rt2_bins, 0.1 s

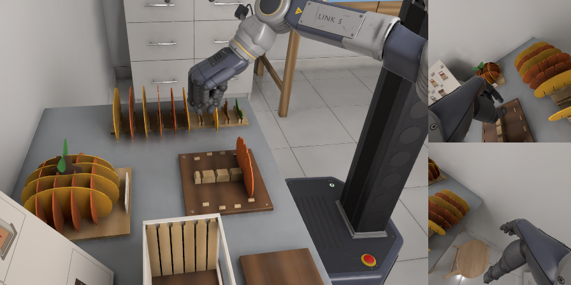R 501 -137 252, 0 0 -100, 100 0 0, 96, tips 15 -12 123, 21 106 124, 4 106 125, -13 107 122, -28 104 102. L 482 238 134, 7 -2 -100, -98 -19 -6, 1, tips 15 -35 124, 16 -59 126, 6 -43 74, -10 -40 66, -22 -39 59. Base. Camera 530 898 539, -8 -80 -60, -100 8 3

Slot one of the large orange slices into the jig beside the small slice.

0 128 128 128 128 128 128 0 128 128 128 128 128 128 128 128 128 128 128 128 128 128 128 139 113 128 129 128 128 251 128 128 128 128 128 128 128 128 128 128 128 128 128 128 128 128 128 128
